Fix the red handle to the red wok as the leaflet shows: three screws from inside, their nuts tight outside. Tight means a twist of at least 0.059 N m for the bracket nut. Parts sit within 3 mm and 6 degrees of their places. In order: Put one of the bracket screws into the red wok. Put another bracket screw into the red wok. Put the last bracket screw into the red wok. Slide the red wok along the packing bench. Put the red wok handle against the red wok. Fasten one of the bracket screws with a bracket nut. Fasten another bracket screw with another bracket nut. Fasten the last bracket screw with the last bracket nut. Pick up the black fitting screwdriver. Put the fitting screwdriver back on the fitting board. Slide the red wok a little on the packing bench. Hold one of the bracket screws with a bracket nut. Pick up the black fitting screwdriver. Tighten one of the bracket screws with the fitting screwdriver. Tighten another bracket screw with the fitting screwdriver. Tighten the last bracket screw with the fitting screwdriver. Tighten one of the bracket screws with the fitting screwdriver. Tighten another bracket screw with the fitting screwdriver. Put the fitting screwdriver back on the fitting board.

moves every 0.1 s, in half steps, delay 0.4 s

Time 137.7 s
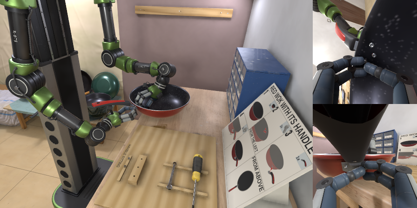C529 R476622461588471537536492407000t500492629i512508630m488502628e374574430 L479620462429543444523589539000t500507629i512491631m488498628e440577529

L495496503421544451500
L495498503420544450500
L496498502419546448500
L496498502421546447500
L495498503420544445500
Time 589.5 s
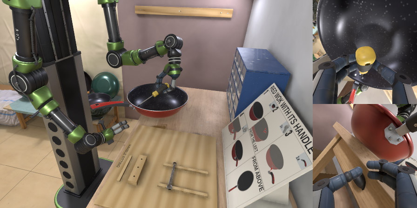C529 R465644460582481553525429435008t500487629i512512631m488512630e375573434 L510605484459591507561533428025t500521644i512479645m488479646e448577527

R519466502
R519480511
R518486514
R511492510
hold
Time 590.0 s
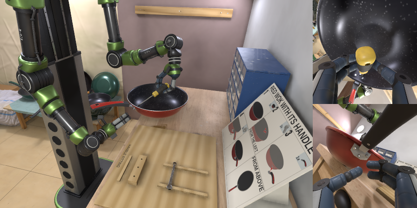C529 R469627455577460550523443421008t500487629i512512631m488512630e379574438 L510605483459591507561533428025t500521644i512479645m488479646e448577527

hold
hold
hold
R506492504500502500500
R513486509
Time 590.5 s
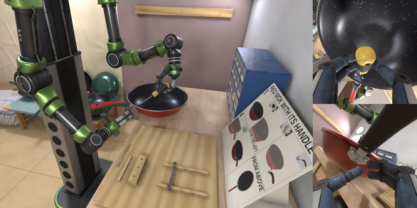C529 R471625456576459550523444420008t500487629i512512631m488512630e379574435 L510605484459591507561532428025t500521644i512479645m488479646e448577527

R516484510
R512488507499502498500
R508492507
R507494505
R507494505
R507494505
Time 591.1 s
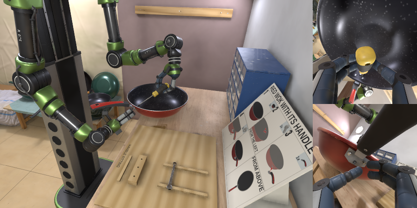C529 R473623457577459550522444420008t500487629i512512631m488512630e378574434 L510605484459591507561532428025t500521644i512479645m488479646e448577527

hold
hold
hold
Ri500501501
Rt500504500i500497501m500496500
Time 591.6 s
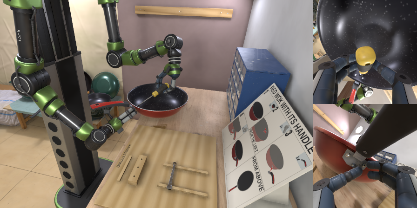C529 R475622458577459549521443420008t500487629i512512631m488512630e378574433 L510605484459591507561532428025t500521644i512479645m488479646e448577527

Rt500505500i500496501m500495500
Rt500505500m500495500
Rt500505500i500495500m500495500
Rt500502499i500498499m500499499
Rt500503498i500497498m500498499
Rt500504497i500496497m500499498
Rt500503498i500497498
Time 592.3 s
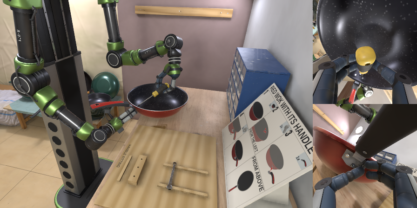C529 R476622459577459549521443420000t500491629i512508631m488508631e378574433 L510605484459591507561532428025t500521644i512479645m488479646e447577527

Rt500504498i500496498m500499500
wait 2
L495494494501502497500
L491488486
L491490486501502497500
L490494489
hold
L494500496
L495500498
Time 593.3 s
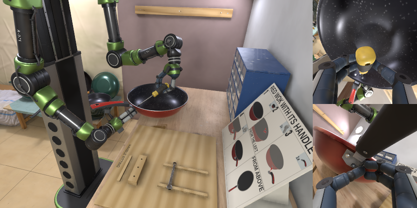C529 R476622459577459549521443420000t500492630i512508631m488505630e378574433 L509605483460591507561532428025t500521644i512479645m488479646e447577526

L495500498
L495500498
L495500498
hold
hold
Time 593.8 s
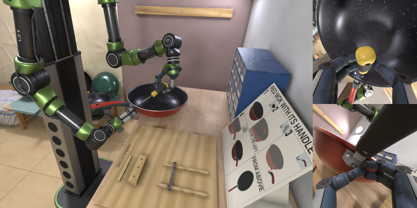C529 R476622459577459549521443420000t500492630i512508631m488505630e378574433 L508604481461592508561532427025t500521644i512479645m488479646e447577526

hold
hold
L496500500
hold
hold
Lt500473488m500523491
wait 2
L496498500493504495500
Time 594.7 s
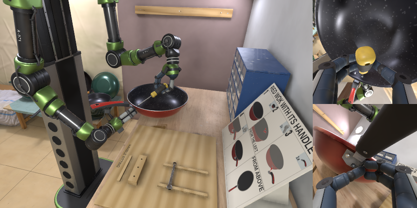C529 R476622459577459549521443420000t500492630i512508631m488505630e378574433 L508604481461592508561532427025t500521644i512479645m488479646e447577527

L496498500484508490500
L495498503473514482500
L493498503464518475500
L493500503458520473500
L493498503462518476500
L495498503472512484500
hold
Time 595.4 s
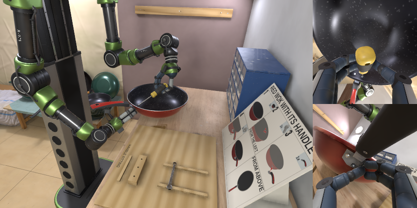C529 R476622459577459549521443420000t500492630i512508631m488505630e378574433 L508604481467594501559521422025t500521644i512479645m488479646e444577528

L497500499494504496500
L497500499
hold
hold
Ri500495497m500499499 L496500502493504495500
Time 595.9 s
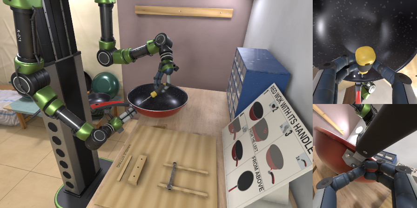C529 R476622459577459549521443420000t500492630i512508631m488505630e378574433 L507604481478596484553498415025t500521644i512479645m488479646e433577532

Rt500503498i500496498 L496500502484508490500
L495500503474512484500
Rt500504497i500495497 L495500503469514482500
Rt500503498i500496498 L495500503475512485500
hold
hold
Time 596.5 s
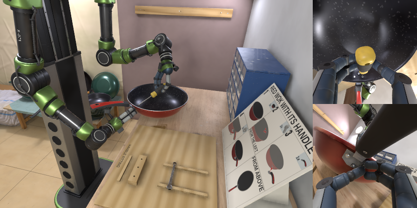C529 R476622459577459549521443420000t500492630i512508631m488504629e378574433 L507604481481596481551493414025t500521644i512479645m488479646e431577533

L497500499
L497500499499500498500
hold
hold
hold
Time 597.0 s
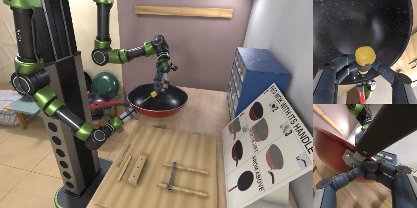C529 R476622459577459549521443420000t500492629i512508631m488504629e378574433 L507604481487594468544477413025t500521644i512479645m488479646e425576533

L497500499494504496500
L496500502484508490500
L496500502472514483500
L495502504462518476500
L495502504461520474500
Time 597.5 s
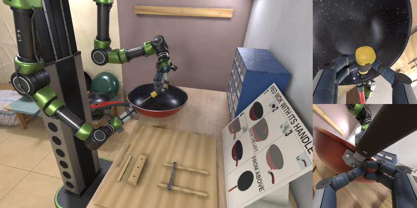C529 R476622459577459549521443420000t500492629i512508631m488504629e378574433 L507604481488594468544476413025t500521644i512479645m488479646e424576533

L497502504464518475500
L498500501474512484500
hold
hold
hold
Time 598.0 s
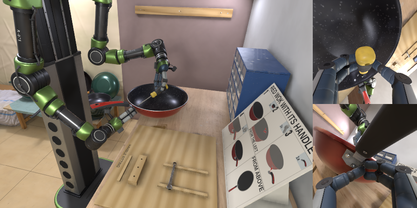C529 R476622459577459549521443420000t500492629i512508631m488504629e378574433 L507604481495588452532456416025t500521644i512479645m488479646e419575532

hold
L498500501491504495500
L498500501483508488500
L497502504474512484500
L497502504471514481500
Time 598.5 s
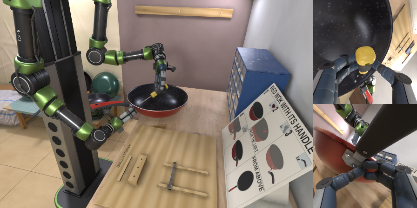C529 R476622459577459549521443420000t500492629i512508631m488504629e378574433 L507604481498582443524444420025t500521644i512479645m488479646e418574530

L499500503475512485500
L498500501
hold
hold
hold
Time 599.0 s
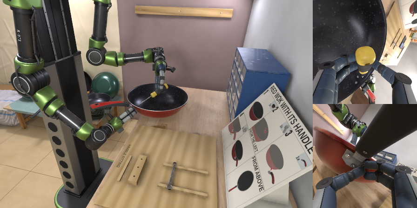C529 R476622459577459549521443420000t500492629i512508631m488504629e378574433 L507604481501573432513432427025t500521644i512479645m488479646e418574529

L498500501493504495500
L498500501483508488500
L498502501474512484500
L498502501471514481500
L498502501477512484500
hold
